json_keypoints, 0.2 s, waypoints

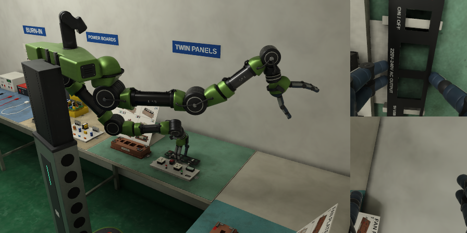R 597 -841 1366, 52 -63 -58, 37 -45 81, 126, tips 0 -75 146, 12 73 146, -12 74 147. L 549 -181 845, -2 0 -100, 97 22 -2, 55, tips 0 36 146, 12 -35 147, -12 -35 147. Base. Camera -551 -1365 1831, 61 68 -41, 74 -67 -2
{"right": {"points": [534.8, -766.0, 1436.3, 570.0, -808.3, 1307.0, 624.3, -873.7, 1425.9], "thumb": [0.0, -74.8, 145.6], "index": [11.5, 73.4, 146.3], "middle": [-11.5, 73.7, 146.7]}, "left": {"points": [551.2, -181.2, 965.0, 585.6, -173.0, 844.4, 512.8, -189.5, 845.6], "thumb": [0.0, 36.3, 145.6], "index": [11.5, -35.5, 147.1], "middle": [-11.5, -35.4, 147.1]}, "base": [0.0, 0.0, 0.000]}

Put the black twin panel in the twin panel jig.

{"right": {"points": [534.7, -766.6, 1436.8, 569.5, -808.1, 1307.1, 624.7, -873.8, 1425.3], "index": [11.5, 73.5, 146.2], "middle": [-11.5, 73.6, 146.8]}, "left": {"points": [551.1, -181.1, 975.0, 577.6, -174.5, 854.6, 520.8, -188.0, 855.5], "thumb": [0.0, 20.4, 142.6], "index": [11.5, -23.0, 144.8], "middle": [-11.5, -22.6, 144.6]}, "base": [0.5, 0.6, -0.001]}
